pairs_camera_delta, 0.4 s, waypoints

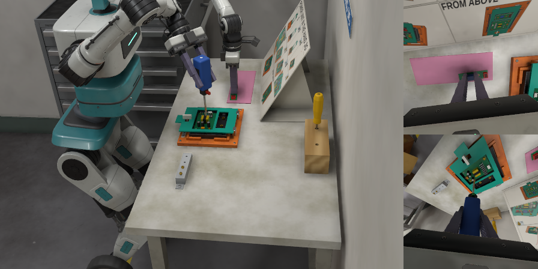R 13 -171 1649, 45 89 0, 79 -40 46, 42. L 123 -174 1946, 7 82 57, -9 58 -81, 19. Base. Camera 1000, -7 -82 -57

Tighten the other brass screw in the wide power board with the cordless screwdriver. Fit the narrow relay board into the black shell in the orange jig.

R: position x=+10 y=+32 z=-19 rotation rx=-0.3 ry=-0.3 rz=+0.1 grip=-10 | L: position x=+0 y=+0 z=+0 rotation rx=+0.0 ry=+0.0 rz=+0.0 grip=-4 | base forward=+0 left=+0 turn_left=+0.0
